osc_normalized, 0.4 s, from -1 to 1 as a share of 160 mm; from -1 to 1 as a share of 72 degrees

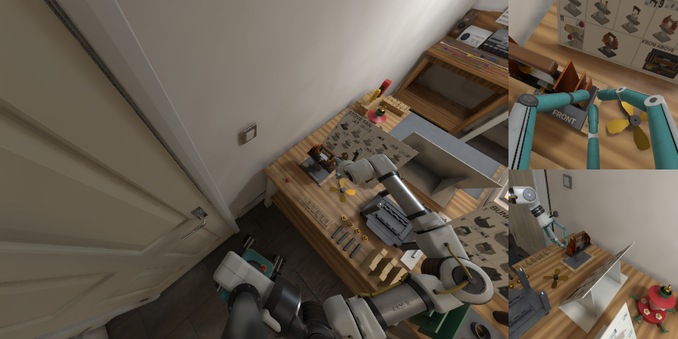R 724 -116 188, 56 9 -82, -33 -89 -32, 14, tips 0 -13 199, 11 7 199, -12 7 199. Base. Camera 108 28 995, 39 26 -88, 54 -84 -1

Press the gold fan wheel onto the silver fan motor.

[0.011, 0.021, -0.002, 0.000, 0.000, 0.000, 0.84, 0.000, 0.000, 0.000, 0.000, 0.000, 0.000, 0.000, 0.000, 0.000, 0.000, 0.000, 0.000]
